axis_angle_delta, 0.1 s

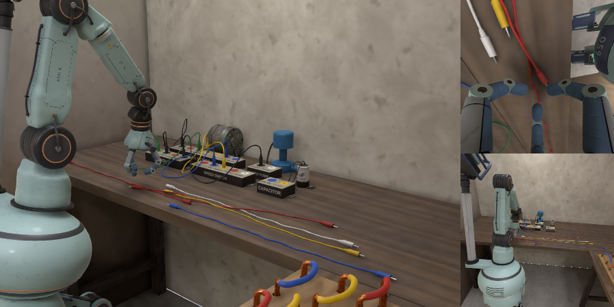R 258 -12 48, -4 10 -99, -75 66 10, 33, tips 0 -25 133, 21 12 132, -21 12 132. Base. Camera -760 -1315 560, 72 64 -26, 66 -75 -1

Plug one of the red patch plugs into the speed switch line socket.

position: -0.4 -0.9 -3.0; rotation: -0.91 -0.34 -0.23 0.1; gripper: 4.0; thumb: 0.0 -0.3 0.0; index: 0.3 0.2 0.0; middle: -0.3 0.2 0.0
base: 0.0 0.0 0.0
